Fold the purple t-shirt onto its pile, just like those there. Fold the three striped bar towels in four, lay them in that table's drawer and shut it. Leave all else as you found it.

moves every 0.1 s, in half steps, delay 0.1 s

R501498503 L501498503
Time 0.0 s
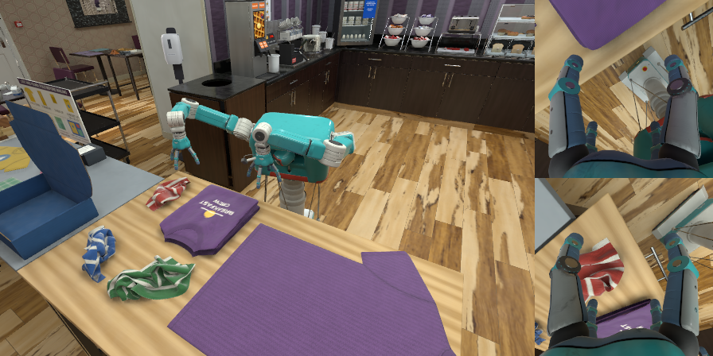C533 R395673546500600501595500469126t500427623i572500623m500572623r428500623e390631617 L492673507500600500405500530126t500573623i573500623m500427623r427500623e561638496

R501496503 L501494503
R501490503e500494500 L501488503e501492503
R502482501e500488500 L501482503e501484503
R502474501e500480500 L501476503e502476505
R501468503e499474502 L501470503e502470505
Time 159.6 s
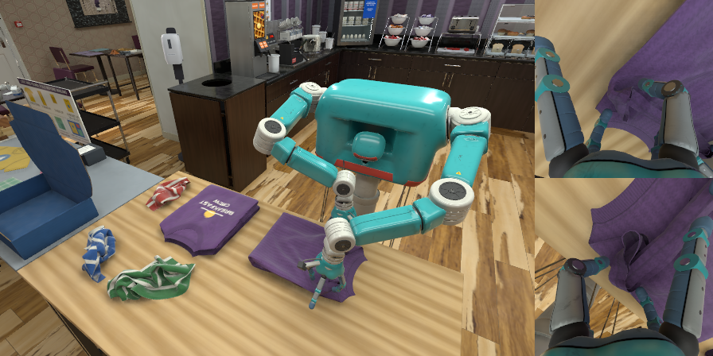C533 R563686431509599495414511549055t500466623i595500610m500534623r404500609e499602461 L539688381491599505414489550055t500534623i596500608m500466623r411500615e613617389

hold
R490506503496500493500 L498504505497500495500
R480512506490500485500 L496510509495500491500
R479514507487502480500 L494512510493500488500
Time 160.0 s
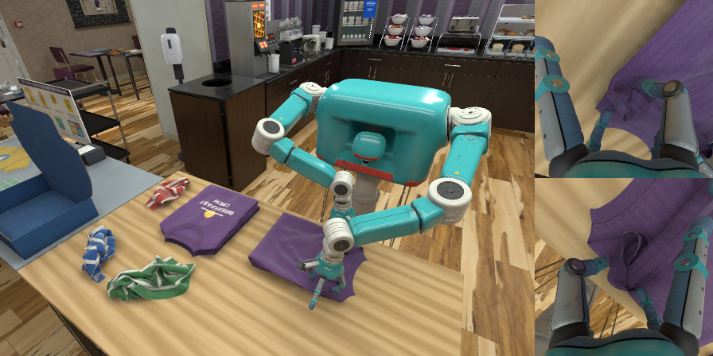C533 R562688431514599491414517549055t500466623i595500610m500534623r404500609e495604464 L539690381494600504414493550055t500534623i596500608m500466623r411500615e611617391

R487514505489502479500 L499510507493498488500
R500510500493500488500 L505506502
R512504493 L512502496496500497500
R525500487 L519500490
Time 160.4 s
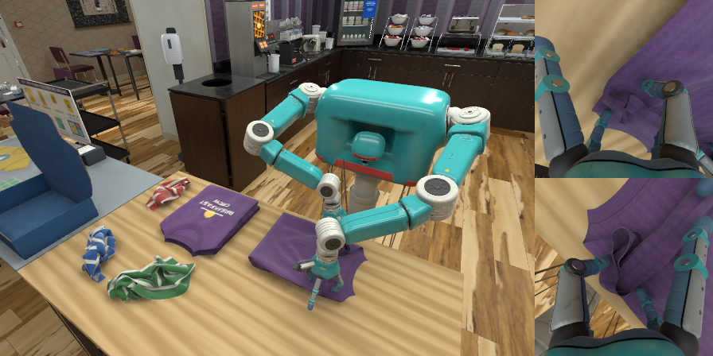C533 R561690431524596486417528548055t500466623i595500610m500534623r404500609e491608469 L539692381500600500413500549055t500534623i596500608m500466623r411500615e608617393

R533498485 L525500487
R538498482 L528500485
R542500480 L530498484
R540500481 L531498486
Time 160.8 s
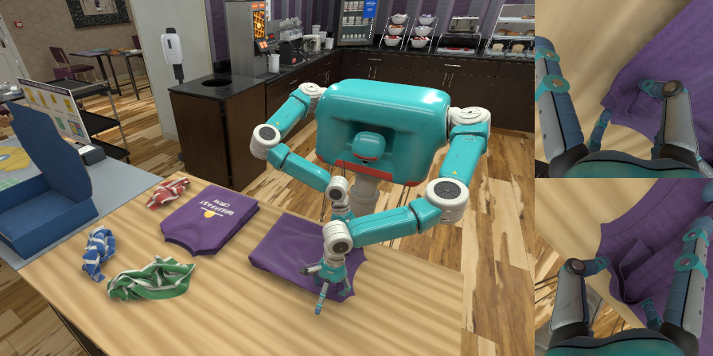C533 R569691427524596486417527548055t500466623i595500610m500535623r404500609e497610464 L545692378500600499413500549055t500534623i596500608m500466623r411500615e613617389

R538498482 L531498486
R535498481 L528498485
R535500484 L527498486
R533500485501500502500 L525498487
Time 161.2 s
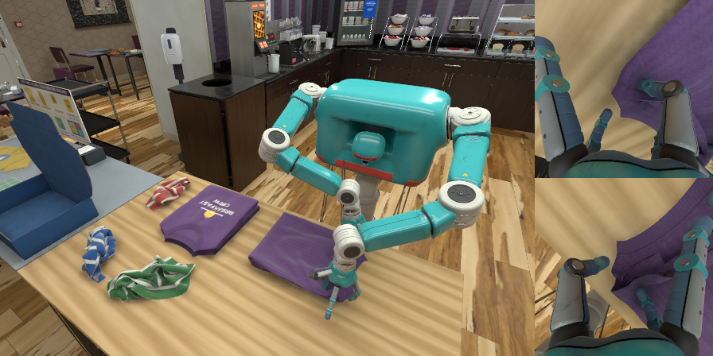C533 R577691423523596486417527548056t500466623i595500610m500535623r404500609e505612460 L551692375500600500413500549055t500534623i596500608m500466623r411500615e619617385

R531500486 L525498487
R531500486501500502500 L528498485
R531500486 L527500488
R531498486501500502500 L525498487
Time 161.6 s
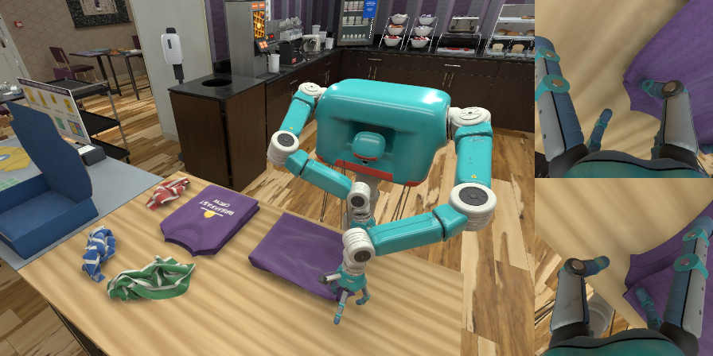C533 R583692419522597487416526548055t500466623i595500610m500535623r404500609e512613457 L557693371500600500413500550055t500534623i596500608m500466623r411500615e625617383

R527498488 L521498489
R520498492 L518498491
R513498495 L513498495
R508498498 L508496498
